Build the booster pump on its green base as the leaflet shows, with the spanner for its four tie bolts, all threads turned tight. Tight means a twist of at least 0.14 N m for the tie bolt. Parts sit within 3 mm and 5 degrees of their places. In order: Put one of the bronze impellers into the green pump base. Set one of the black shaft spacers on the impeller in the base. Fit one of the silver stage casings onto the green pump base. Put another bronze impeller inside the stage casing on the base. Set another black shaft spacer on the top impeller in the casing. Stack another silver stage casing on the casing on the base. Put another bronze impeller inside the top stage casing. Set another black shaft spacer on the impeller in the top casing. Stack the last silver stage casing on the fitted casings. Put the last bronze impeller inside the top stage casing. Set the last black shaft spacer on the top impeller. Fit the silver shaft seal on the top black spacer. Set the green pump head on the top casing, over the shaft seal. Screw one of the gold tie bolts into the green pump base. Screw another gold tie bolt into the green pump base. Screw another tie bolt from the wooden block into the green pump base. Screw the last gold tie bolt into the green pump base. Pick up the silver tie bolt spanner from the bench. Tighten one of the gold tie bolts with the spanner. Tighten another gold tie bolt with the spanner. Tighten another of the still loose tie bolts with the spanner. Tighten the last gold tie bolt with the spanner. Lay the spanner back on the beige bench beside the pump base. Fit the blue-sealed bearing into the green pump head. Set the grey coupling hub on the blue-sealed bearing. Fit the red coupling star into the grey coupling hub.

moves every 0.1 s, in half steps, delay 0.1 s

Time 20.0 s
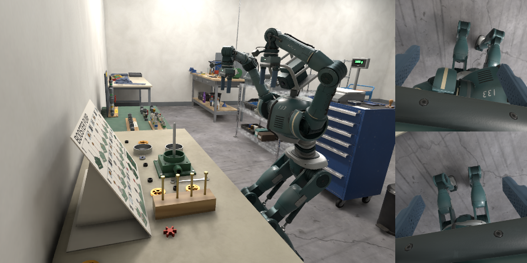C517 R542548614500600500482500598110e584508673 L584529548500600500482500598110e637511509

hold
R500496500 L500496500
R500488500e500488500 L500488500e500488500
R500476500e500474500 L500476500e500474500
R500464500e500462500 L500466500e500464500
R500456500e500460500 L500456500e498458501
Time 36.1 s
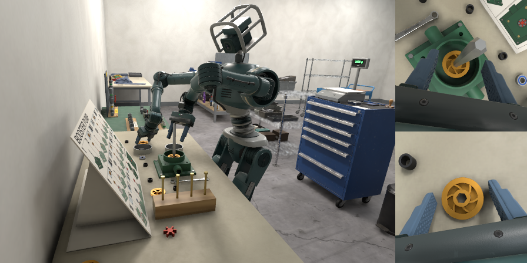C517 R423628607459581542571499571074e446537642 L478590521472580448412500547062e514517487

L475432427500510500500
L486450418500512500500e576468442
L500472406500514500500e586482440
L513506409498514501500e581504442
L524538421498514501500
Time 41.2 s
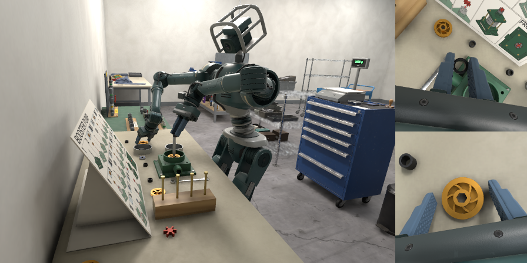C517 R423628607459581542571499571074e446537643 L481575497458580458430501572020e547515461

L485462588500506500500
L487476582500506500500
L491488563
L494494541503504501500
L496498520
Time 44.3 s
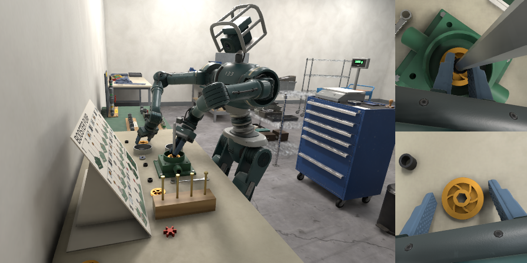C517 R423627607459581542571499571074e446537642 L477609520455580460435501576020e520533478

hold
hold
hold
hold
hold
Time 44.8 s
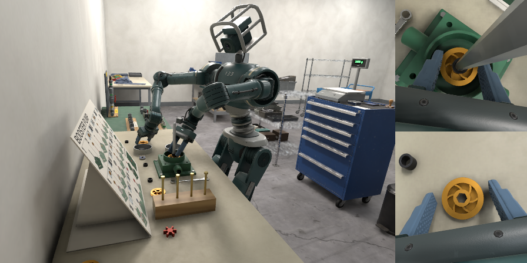C517 R423628607459581542571499571074e446537642 L477609520455580460435501576055e520533478

hold
hold
L504492504
L512480510
Re500502500 L520464519e494478505
L529450526500502500500e492470511
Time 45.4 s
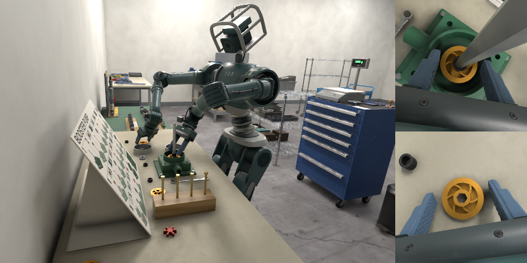C517 R423628607459581542571499571074e446537642 L478607522455580460435501576058e520532478

L529454541500516500500
L522476558500538500500
L511500568500554500500
L506516571499560498500e487494513
L503524570499562498500e488498512
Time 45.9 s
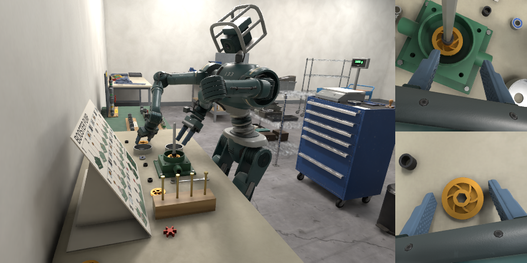C517 R423627607459581542571499571074e446537643 L484599534446580472455501589058e517527481

L501526569500564500500e492500511
L504526567502564499500e495496507
L505526569502562499500e491494509
L507526568500562500500e489500514
L509526567500562500500e487498520
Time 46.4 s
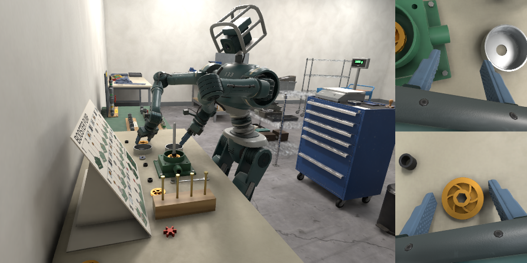C517 R423627607459581542571499571074e446537643 L484606553441580506513502599058e514527484

L508522561500556500500
L505516547500544500500
L505512529502528499500
L501504511502512499500
hold
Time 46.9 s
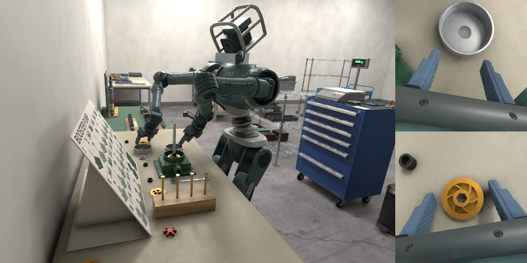C517 R423628607459581542571499571074e446537643 L486612567449580531555502584058e511526488

hold
L500500500
L495504503500500500540
L487508509500502500540
L478512515500502500540
L475514517500504500540
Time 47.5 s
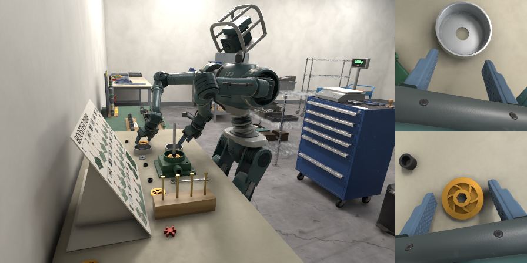C517 R423627607459581542571499571074e446537643 L484613568450581532556502583068e511526489

L473514518500504500533
L472514516e485500528
L475514517500502500500e486500522
L475514517500504500500
L478518513
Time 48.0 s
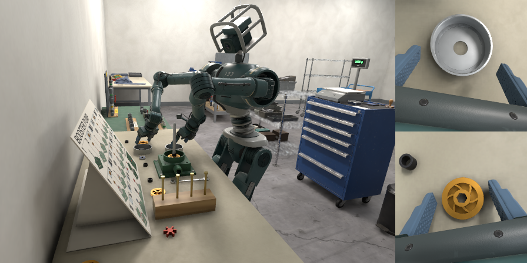C517 R423628607459581542571500571074e446537643 L477617573451581533558502581110e507527495

L482520513
L486522512
L487522511
L488522508
L488520508
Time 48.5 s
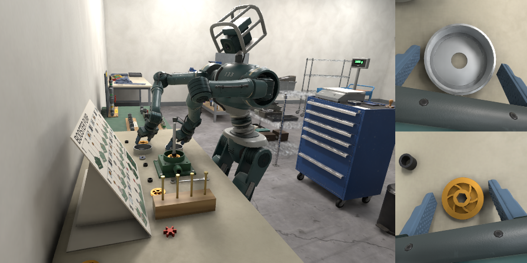C517 R423627607459581542571499571074e446537643 L472622576452581534559502580110e505532499

L492514506
hold
L500502500
hold
hold
L498500501500500500460
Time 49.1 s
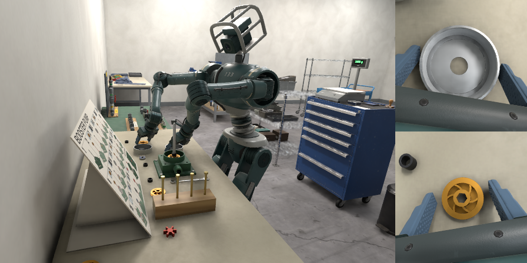C517 R423627607459581542571499571074e446537643 L471625577452581534559502580110e504535501

L500498500500500500460
L500498500500500500460
L500500500500500500460
L500500500500500500490
L500500500500500500490
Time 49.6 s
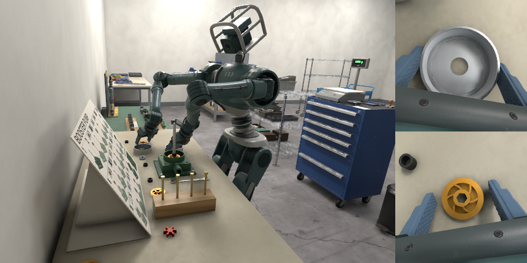C517 R423627607459581542571499571074e446537643 L471625577452581534559502580099e504535501

L500490500500500500490
L500476500
L500452496500496500500e501450497
L502430486500492500500
L501414475500484500500
L502410463500476500500e522428478
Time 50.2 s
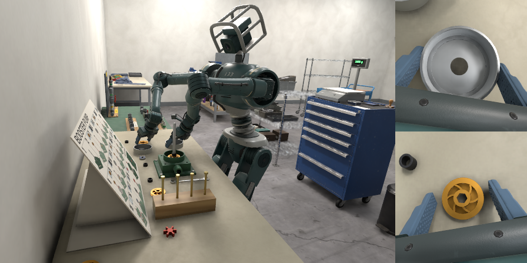C517 R423627607459581542571499571074e446537643 L471616576451581532557502582099e505526500

L501408457500472500500e529424477
L502406454500470500500e534424479
L502406454500468500500e539426479
L502408454500470500500e544428481
L503408452500468500500e548430481
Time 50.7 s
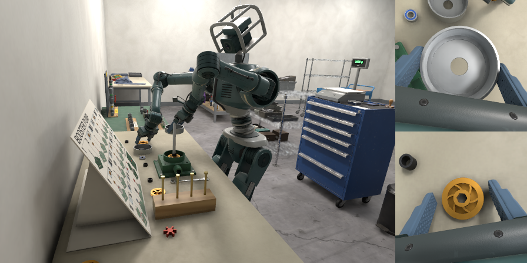C517 R423627607459581542571499571074e446537643 L472591565444581519534502594099e513505493

L502408445501464502500e555432484
L502416437501458502500
L505430424500450500500
L506446412500442500500
L507464405500438500500e540474487
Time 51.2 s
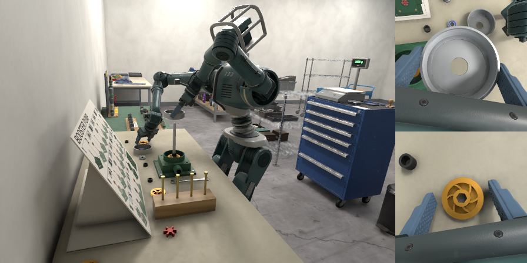C517 R423628607459581542571499571074e446537643 L473568549441580498498501600099e528489488

L508482404500438500500e529482490
L510496408498440501500e518492491
L508506422498450501500e510500493
L507508445500464500500e504502496
L505504469500478500500
